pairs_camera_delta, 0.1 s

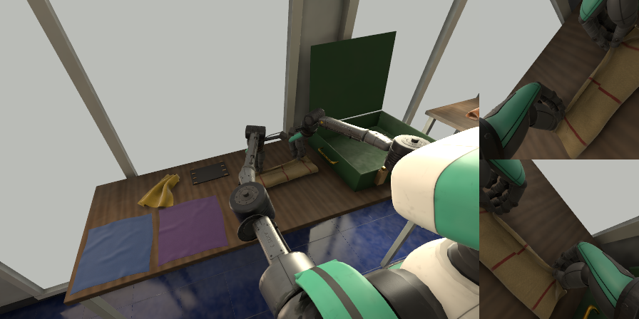R 265 -9 1012, 23 89 40, -48 -25 84, 0, tips 18 44 123, 24 55 126, 4 50 125, -12 47 122, -27 48 110. L 89 45 969, 9 93 36, 1 36 -93, 0, tips 17 -45 122, 22 -57 125, 5 -53 124, -13 -51 122, -27 -53 110. Base. Camera 700, -8 -77 -63

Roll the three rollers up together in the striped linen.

R: position x=+0 y=+0 z=+0 rotation rx=+0.1 ry=+0.0 rz=-0.1 thumb thumb_x=+1 thumb_y=+23 thumb_z=-11 index index_x=-4 index_y=-18 index_z=-8 middle middle_x=+1 middle_y=-7 middle_z=-4 ring ring_x=+0 ring_y=+0 ring_z=+0 little little_x=+0 little_y=+0 little_z=+0 | L: position x=+0 y=+0 z=+0 rotation rx=+0.1 ry=+0.0 rz=+0.1 grip=+1 thumb thumb_x=+2 thumb_y=-19 thumb_z=-10 index index_x=-2 index_y=+16 index_z=-6 middle middle_x=+0 middle_y=+4 middle_z=-2 ring ring_x=+0 ring_y=+0 ring_z=+0 little little_x=+0 little_y=+0 little_z=+0 | base forward=+0 left=+0 turn_left=+0.0
